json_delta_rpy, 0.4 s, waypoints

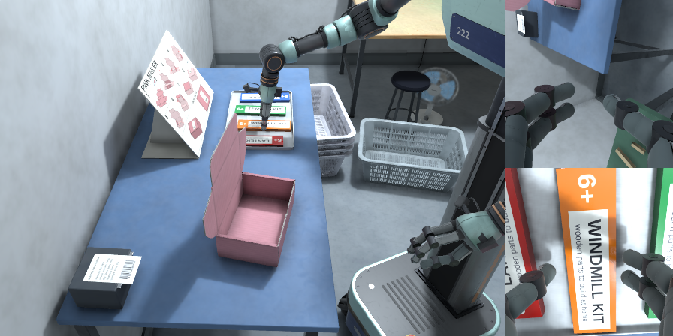R 395 -556 37, 9 -4 -99, -45 -89 0, 65, tips 0 -42 145, 12 41 147, -12 40 147. L 397 223 185, 72 -26 -64, -61 22 -77, 28, tips 0 23 146, 12 -22 147, -12 -22 147. Base. Camera 897 583 877, -28 -71 -65, -92 39 -2

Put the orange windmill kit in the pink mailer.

{"right": {"position": {"x": 0.2, "y": 1.4, "z": -16.3}, "rotation": {"roll": -0.2, "pitch": -0.1, "yaw": 0.0}, "thumb": {"thumb_x": 0.0, "thumb_y": -0.1, "thumb_z": 0.0}, "index": {"index_x": 0.0, "index_y": -0.1, "index_z": 0.0}, "middle": {"middle_x": 0.0, "middle_y": 0.3, "middle_z": 0.0}}, "left": {"position": {"x": -0.3, "y": 0.4, "z": 0.0}, "thumb": {"thumb_x": 0.0, "thumb_y": 0.6, "thumb_z": 0.0}, "index": {"index_x": 0.0, "index_y": 0.1, "index_z": -0.4}, "middle": {"middle_x": 0.0, "middle_y": -0.1, "middle_z": -0.1}}, "base": {"forward": 0.3, "left": 0.0, "turn_left": 0.0}}
